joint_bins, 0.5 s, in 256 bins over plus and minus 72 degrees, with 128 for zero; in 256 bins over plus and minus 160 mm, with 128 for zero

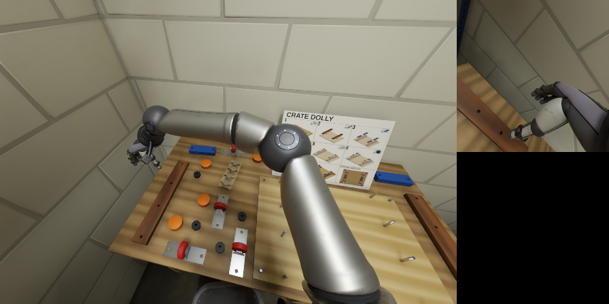R joints 113 -2 77 71 -60 -48 -6, 473 241 221, 0 0 -100, 28 96 0, 72, tips 13 -2 105, 18 82 106, 3 83 105, -10 83 102. Torso joints 735. Base. Head -4 46. Camera 132 -5 610, 70 -4 -72, -6 -100 0

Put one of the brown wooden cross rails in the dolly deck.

116 126 119 129 119 142 129 233 128 128 128 128 128 128 128 128 128 128 128 128 128 128 128 128 128 128
